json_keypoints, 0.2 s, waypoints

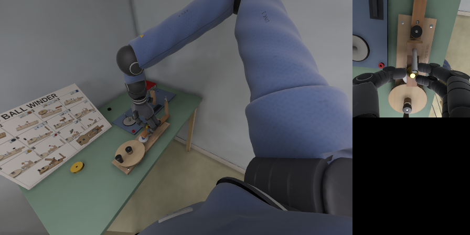R 575 -88 82, -1 1 -100, -82 -58 0, 20, tips 0 -22 158, 15 21 160, -15 21 160. Base. Camera 129 -42 578, 63 -32 -70, -45 -89 0
{"arm": {"points": [575.6, -88.7, 201.8, 591.4, -76.4, 81.8, 558.6, -99.6, 81.8], "thumb": [0.0, -21.9, 157.5], "index": [15.2, 20.8, 160.1], "middle": [-15.2, 20.9, 159.9]}, "base": [0.0, 0.0, 0.000]}

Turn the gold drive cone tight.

{"arm": {"points": [574.9, -87.8, 200.8, 584.2, -69.4, 80.8, 563.2, -105.1, 80.9], "thumb": [0.0, -22.8, 158.6], "index": [15.2, 21.0, 160.0], "middle": [-15.2, 20.3, 159.8]}}
